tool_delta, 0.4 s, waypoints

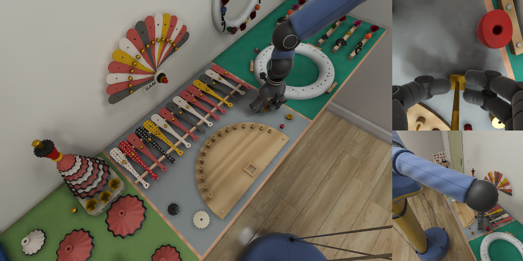R 250 812 579, 0 100 1, 95 0 32, 17, tips 0 -21 159, 15 19 160, -15 19 160. Base. Camera 1590, -6 86 51, 100 8 0

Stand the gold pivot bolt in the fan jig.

R485491426499500497485t500504498i500496499m500496499 B500500500
